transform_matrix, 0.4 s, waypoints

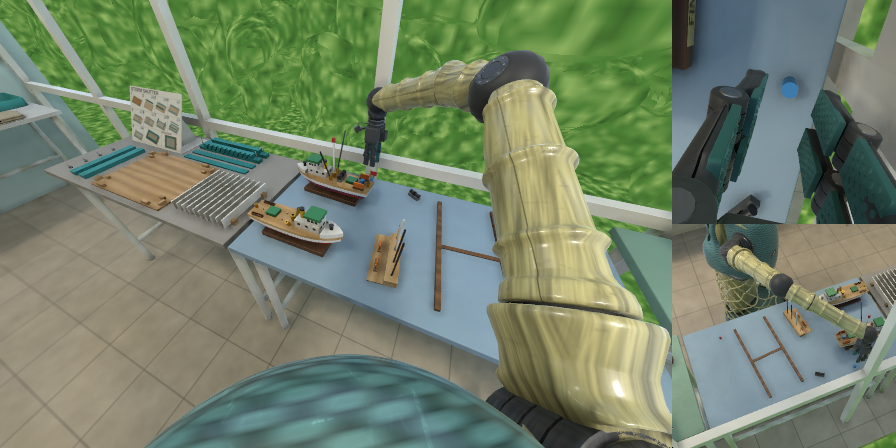R 979 -311 920, -1 0 -100, 76 -64 -1, 35. Base. Camera 131 -15 1408, 70 -12 -71, -16 -99 0
matrix: 0.644 0.765 -0.010 0.979 0.765 -0.644 0.004 -0.311 -0.003 -0.010 -1.000 0.920; gripper: 0.035
base: 0.000 0.000 0.000

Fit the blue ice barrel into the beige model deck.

matrix: 0.547 0.837 0.003 0.987 0.837 -0.547 0.001 -0.310 0.003 0.002 -1.000 0.825
